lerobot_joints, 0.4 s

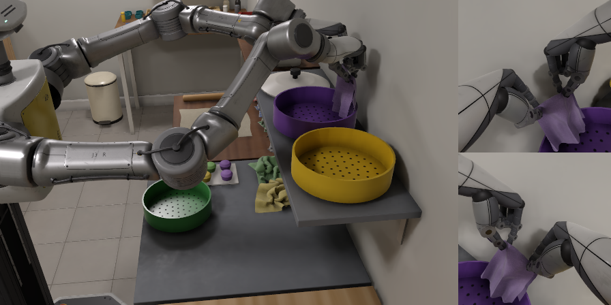R joints 84 27 -39 66 43 -60 38, 898 -38 489, 40 26 -88, 87 21 46, 0, tips 17 43 135, 17 59 136, 7 48 70, -11 46 62. L joints 100 40 -79 70 63 -40 57, 897 37 489, 40 -25 -88, -87 21 -45, 0, tips 17 -44 133, 19 -60 135, 7 -49 68, -11 -46 60. Torso joints 735. Base. Camera 524 -1027 919, 6 84 -54, 100 -9 -3
{"right_j1.pos": 84.2, "right_j2.pos": 27.4, "right_j3.pos": -39.0, "right_j4.pos": 66.4, "right_j5.pos": 43.1, "right_j6.pos": -60.5, "right_j7.pos": 37.5, "right_grip.pos": 0, "right_thumb_x.pos": 17.2, "right_thumb_y.pos": 43.0, "right_thumb_z.pos": 134.8, "right_index_x.pos": 17.5, "right_index_y.pos": 58.9, "right_index_z.pos": 135.9, "right_middle_x.pos": 7.3, "right_middle_y.pos": 47.9, "right_middle_z.pos": 70.1, "right_ring_x.pos": -10.7, "right_ring_y.pos": 45.8, "right_ring_z.pos": 62.3, "left_j1.pos": 99.8, "left_j2.pos": 40.2, "left_j3.pos": -79.1, "left_j4.pos": 69.8, "left_j5.pos": 62.6, "left_j6.pos": -40.5, "left_j7.pos": 56.6, "left_grip.pos": 0, "left_thumb_x.pos": 17.5, "left_thumb_y.pos": -43.6, "left_thumb_z.pos": 133.2, "left_index_x.pos": 18.5, "left_index_y.pos": -59.8, "left_index_z.pos": 134.7, "left_middle_x.pos": 7.1, "left_middle_y.pos": -48.7, "left_middle_z.pos": 67.6, "left_ring_x.pos": -10.9, "left_ring_y.pos": -46.2, "left_ring_z.pos": 60.5, "t1.pos": 734.7, "forward.pos": 0.0, "left.pos": 0.0, "turn_left.pos": 0.0}

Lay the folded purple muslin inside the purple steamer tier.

{"right_j1.pos": 83.4, "right_j2.pos": 28.6, "right_j3.pos": -40.0, "right_j4.pos": 69.2, "right_j5.pos": 45.2, "right_j6.pos": -63.3, "right_j7.pos": 39.5, "right_grip.pos": 0, "right_thumb_x.pos": 18.1, "right_thumb_y.pos": 51.3, "right_thumb_z.pos": 132.6, "right_index_x.pos": 18.5, "right_index_y.pos": 51.3, "right_index_z.pos": 133.7, "right_middle_x.pos": 7.3, "right_middle_y.pos": 47.8, "right_middle_z.pos": 70.1, "right_ring_x.pos": -10.7, "right_ring_y.pos": 45.8, "right_ring_z.pos": 62.4, "left_j1.pos": 100.0, "left_j2.pos": 41.2, "left_j3.pos": -79.9, "left_j4.pos": 72.3, "left_j5.pos": 65.3, "left_j6.pos": -42.3, "left_j7.pos": 57.1, "left_grip.pos": 0, "left_thumb_x.pos": 18.4, "left_thumb_y.pos": -53.8, "left_thumb_z.pos": 130.1, "left_index_x.pos": 20.0, "left_index_y.pos": -48.1, "left_index_z.pos": 130.5, "left_middle_x.pos": 7.0, "left_middle_y.pos": -47.9, "left_middle_z.pos": 68.2, "left_ring_x.pos": -10.9, "left_ring_y.pos": -45.9, "left_ring_z.pos": 60.6, "t1.pos": 734.0, "forward.pos": -0.2, "left.pos": 0.0, "turn_left.pos": 0.0}
